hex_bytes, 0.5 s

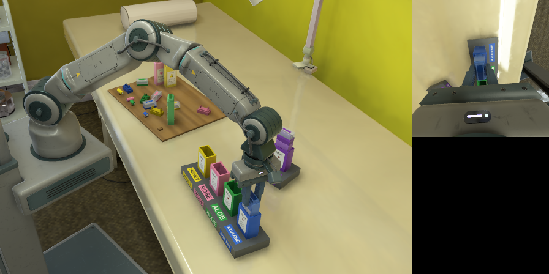R 149 739 756, 0 100 0, -91 0 -42, 23. Base. Camera 886, 3 59 81, 100 -4 0

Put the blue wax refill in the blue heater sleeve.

8048018AB800800800CFE800800800
